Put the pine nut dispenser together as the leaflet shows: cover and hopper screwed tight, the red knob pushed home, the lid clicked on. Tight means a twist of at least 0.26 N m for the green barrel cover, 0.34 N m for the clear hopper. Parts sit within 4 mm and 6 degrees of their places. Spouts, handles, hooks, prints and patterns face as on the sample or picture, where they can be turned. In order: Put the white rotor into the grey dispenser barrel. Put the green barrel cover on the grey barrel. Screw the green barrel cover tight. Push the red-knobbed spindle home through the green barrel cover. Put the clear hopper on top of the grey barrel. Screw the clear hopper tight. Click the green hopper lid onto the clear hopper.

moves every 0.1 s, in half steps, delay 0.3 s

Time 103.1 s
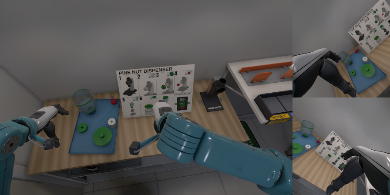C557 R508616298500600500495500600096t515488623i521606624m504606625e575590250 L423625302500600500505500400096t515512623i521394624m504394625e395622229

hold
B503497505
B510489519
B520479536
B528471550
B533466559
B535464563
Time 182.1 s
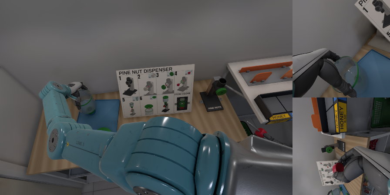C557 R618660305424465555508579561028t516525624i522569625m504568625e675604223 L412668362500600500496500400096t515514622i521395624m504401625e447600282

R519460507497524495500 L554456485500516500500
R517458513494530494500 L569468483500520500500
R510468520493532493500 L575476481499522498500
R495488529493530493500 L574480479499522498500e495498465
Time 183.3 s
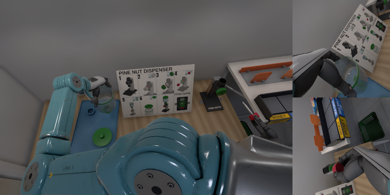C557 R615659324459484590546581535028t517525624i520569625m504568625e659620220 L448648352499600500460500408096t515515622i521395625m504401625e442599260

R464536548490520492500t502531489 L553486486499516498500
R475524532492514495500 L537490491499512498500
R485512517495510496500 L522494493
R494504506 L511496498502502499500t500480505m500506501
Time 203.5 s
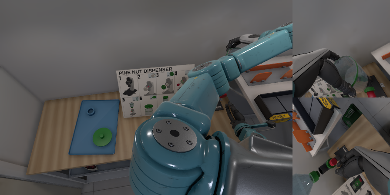C557 R596662342483492598529595513005t515537625i521557626m504556625e643620247 L597618376498600508538508408096t515511623i521396624m504399626e542587319

L498506501497500499500e496494505
L498502504493500497500e495490508
L498502508491500496500e496486509
L496504512489500497500
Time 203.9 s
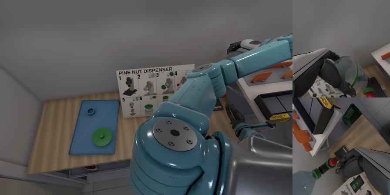C557 R596662342483492598529595513005t515537625i521557626m504556625e643620247 L598622374497599513538513408096t515511623i521396624m504399626e541589319

L494504513489500497500
L493506511489500497500e496482509
L496506509489500497500e496480509
L499506506e500486507
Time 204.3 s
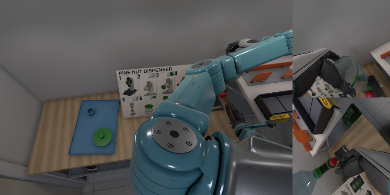C557 R596662342483492598529595513005t515537625i521557626m504556625e643620247 L598622375499600508538508408096t515511623i521396624m504399626e540586321

L500504500496500500500
hold
hold
hold
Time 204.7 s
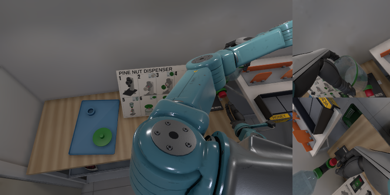C557 R596662342483492598529595513005t515537625i521557626m504556625e643620247 L597623378500600501538501407096t515510623i521395624m504398626e540583323

hold
L500504500497524499500
L500504500497550499500
L500504500497578499500
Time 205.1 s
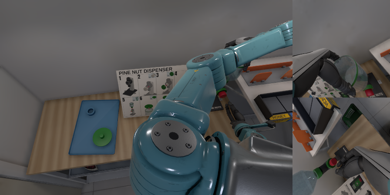C557 R596662342483492598529595513005t515537625i521557626m504556625e643620247 L597623378500600501538501407096t515510623i520395624m504398626e540582323

L500504500497600499500
L499504498497612499500e406510523
L499504498497614499500
L499504498497612499500
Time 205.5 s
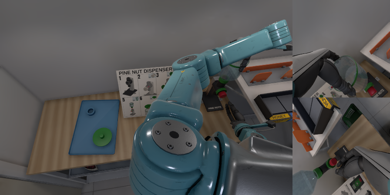C557 R596662342483492598529595513005t515537625i521557626m504556625e643620247 L597623377500600501497501400096t515510623i520395624m504398626e531586326

L499504498498610501500e468476513
L499504498498602501500e489456516
L497504499498594501500
L497504499498584501500t500487503i501508503m499511501
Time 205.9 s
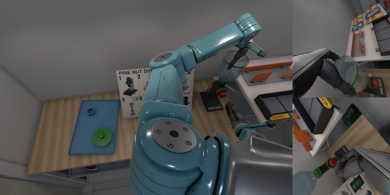C557 R596662342483492598529595513005t515537625i521557626m504556625e643620247 L597623377501600501432501427096t515510623i520395624m504398626e515586330

L497504499498572501500
L497502499499552503500
L499504498499526503500
hold
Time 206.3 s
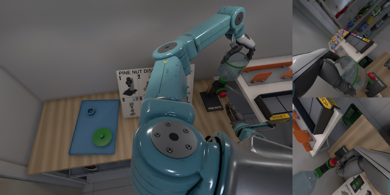C557 R596662342483492598529595513005t515537625i521557626m504556625e643620247 L597623377502600500400502493096t515510623i521394624m503398626e517579332

L497504499
hold
Lt499489502i501507502m501508500
L497504499500498504500t500496501i500503501m500503500
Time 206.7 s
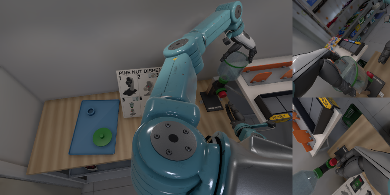C557 R596662342483492598529595513005t515537625i521557626m504556625e643620247 L597623377502600500401502510096t515511623i521394624m503399626e524576331

L497504499500496504500t500501500i500499500m500499500
L497504499501496502500t500502500i500498499
Li500499499m500499500
Lt501501500i500499499m500498500
L498504501499496503500t501504499i500493496m500495498
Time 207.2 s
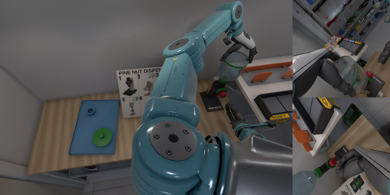C557 R596662342483492598529595513005t515537625i521557626m504556625e643620247 L597623377501600500400501509096t515512623i521392623m503397626e524576331

L498504501499478503500t501508495i501489493m500492496e474504504
L498504501499456503500t501506496i501488491
L499504498501434502500t500502498i501490492m501496498
L501500497500418500500i500501499e451522500
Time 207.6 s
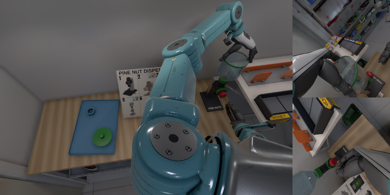C557 R596662342483492598529595513005t515537625i521557626m504556625e643620247 L597623377501600500400501508096t514515622i521391623m503394625e524577331

L502498499499408498500t500499501i500506504
L503498501499404498500i500507505m500499500
L503498501500400500500
L503498501500396500500t500499500i500502501
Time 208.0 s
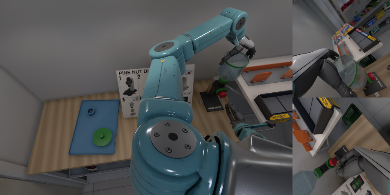C557 R596662342483492598529595513005t515537625i521557626m504556625e643620247 L596624377499600500407500464096t515520619i521380615m504388622e513580332

L503498501502390499500
L501500502500388500500
L501500502500394500500t500496502i500504502m500505502
L501498502501414502500t500496503i500505503m500506503
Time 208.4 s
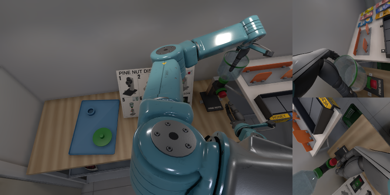C557 R596662342483492598529595513005t515537625i521557626m504556625e643620247 L597623377500600499445499417096t515519619i521387620m504387622e516582331

L500498500501440502500t500496503i500505503
L499500498499470503500t500495502i500505502m500505501
L499502498498496501500t500493502i500506502m500505500e504492500
L500502500500526500500t500499500i500501500m500504500e471502514
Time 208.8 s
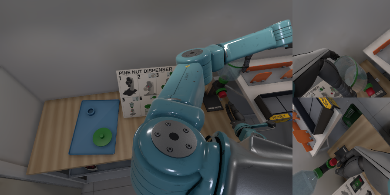C557 R596662342483492598529595513005t515537625i521557626m504556625e643620247 L597623378501600500518500402096t515517620i521389622m504390623e534581326

L500502500500554500500t500501500i500499500m500506501
L499502498500584500500t501500500m500502501
L499502498498604501500t500491503i500505502m500502501
L499502498498610501500t500483504i500511503m500504500e411500520
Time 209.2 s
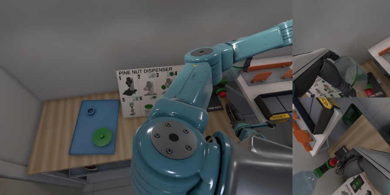C557 R596662342483492598529595513005t515537625i521557626m504556625e643620247 L597623378500600500530500405096t515513623i521394624m504397625e536580326

L499502498499610498500t499480504i499513504m500507501
L499504498499606498500m500507500
L497504499499600498500i500513503m501509500e472486508
L498504501498594501500
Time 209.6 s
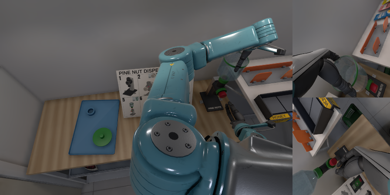C557 R596662342483492598529595513005t515537625i521557626m504556625e643620247 L597623377499600500472500404096t515513623i521393624m504397625e519582331

L498504501498592501500
L498504501498584501500t500491502i499506502m500505500
L498502501500572500500t500499500i499499500m499500500
L500502500500550500500t500501500i500498499m500499500
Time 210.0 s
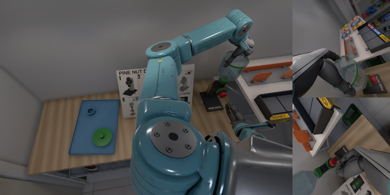C557 R596662342483492598529595513005t515537625i521557626m504556625e643620247 L597623377500600501410500457096t515510624i522395624m504397625e512579332

Li500499499m500498500
L500502500500492500500t500501500i500498499m500498500
L500502500500466500500t500501500i500497498m500497500
L500502500500444500500t500506496i500492495m500492497
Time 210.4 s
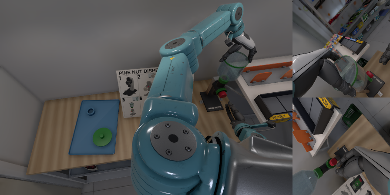C557 R596662342483492598529595513005t515537625i521557626m504556625e643620247 L597623377501600500400501507096t515512623i521393623m503396625e523576332

L501502497500426500500t501509495i500494496
L502500499500416500500t501505497i500497499
L502498499499408498500t501501499i500502501m501498499
L503498501499404498500t500498501
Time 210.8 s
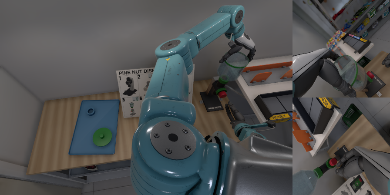C557 R596662342483492598529595513005t515537625i521557626m504556625e643620247 L596623377500600500401500486096t514515622i521389621m503392624e517578332

L503500501499398498500
L503500501500392500500
L501500502500390500500
L502498503500388500500i500498499m500501500
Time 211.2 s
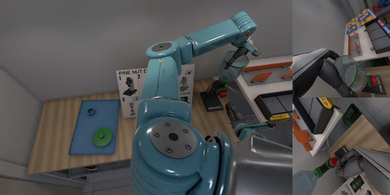C557 R596662342483492598529595513005t515537625i521557626m504556625e643620247 L596623377500600500429500429096t515519619i521388620m504387622e512580332

L501498502501402502500t500495503i500502502m500505503
L500498500501424502500
L499500498501452502500t500494503i500504503m500505503
Lt500493502i500506503m500506501
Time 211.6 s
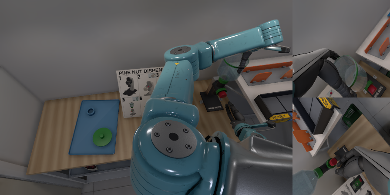C557 R596662342483492598529595513005t515537625i521557626m504556625e643620247 L597623378501600499500499400096t515519620i521388620m504387622e527581329

L500500500500510500500t500494502i500507503m500506501
L500500500500536500500t501500500i500503501m500505500e460504518
L498502501500566500500t500502499m500505500
L500504500498592501500m499500500
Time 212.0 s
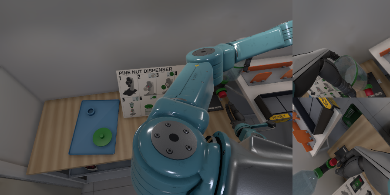C557 R596662342483492598529595513005t515537625i521557626m504556625e643620247 L597623377500600500537500407096t515514623i521390622m504393625e539579325

L500504496498608501500t500491502i500506502m500501500
L499504494497612499500i500505502e415498518
L498504497497608499500
L496504498497602499500t500495502m500502501
